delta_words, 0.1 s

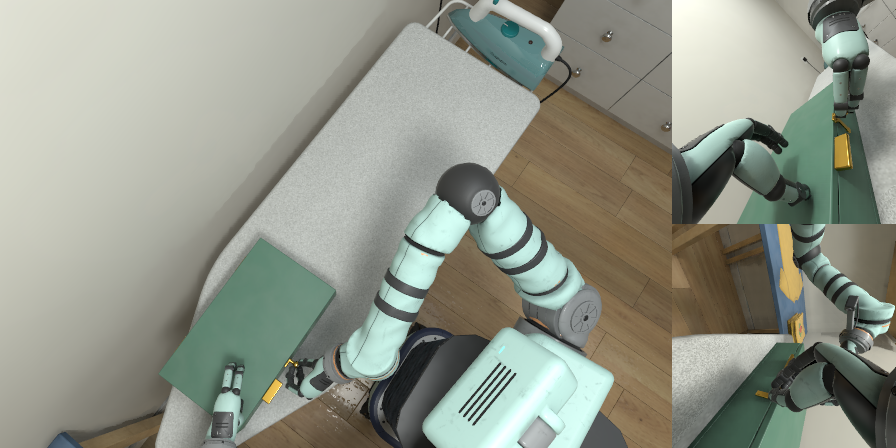R -77 957 -33, -47 82 33, -57 1 -82, 2, tips 12 30 104, 17 42 104, 4 49 105. L -185 937 -65, 0 91 40, 0 40 -91, 54, tips 12 -7 105, 18 -73 105, 4 -73 105. Base. Camera 1921, -1 97 25, 100 1 0

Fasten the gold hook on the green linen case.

R left 7 near 4 tipaway 0 close 2t500506498i500499499m500498499 L left 1 down 4 away 1 tipaway 0 open 9t499508499m500500500 B500500500
